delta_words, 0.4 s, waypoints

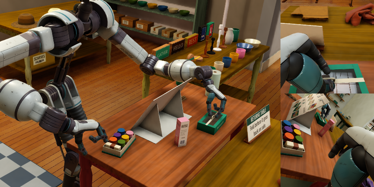R -142 885 1264, 32 94 8, 79 -31 53, 55, tips 21 6 153, 21 110 154, 9 54 93. L 477 965 1744, -20 86 -48, -94 -2 35, 5, tips 22 -40 153, 24 -76 155, 8 -54 93. Base. Camera 1039, 3 44 90, 100 -6 0

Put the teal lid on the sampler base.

R right 0 close 1t500500500i500500500m500500500 L down 7 close 1t500498500i500501500m500500500 B500500500
